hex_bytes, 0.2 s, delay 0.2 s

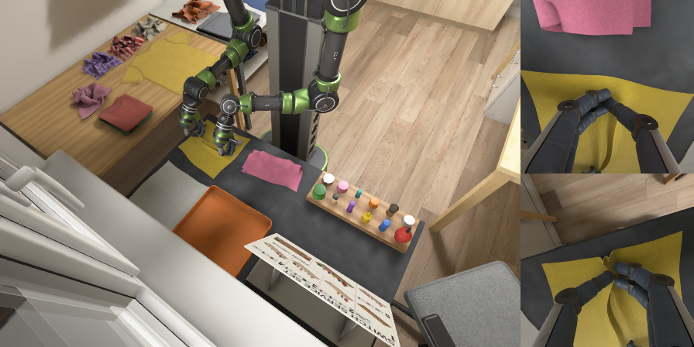R -354 984 811, 0 100 0, 71 1 70, 0, tips 0 1 142, 12 17 146, -12 17 145. L -203 982 705, 0 100 0, -56 0 -83, 0, tips 0 1 145, 12 -4 148, -12 -4 147. Base. Camera 1000, -6 85 52, 100 7 0

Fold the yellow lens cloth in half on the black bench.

7FC7FF7FA800800800FFF8008008008008008008008008008047FB7D4800800800B7880090F8148006F681280070280A800800800
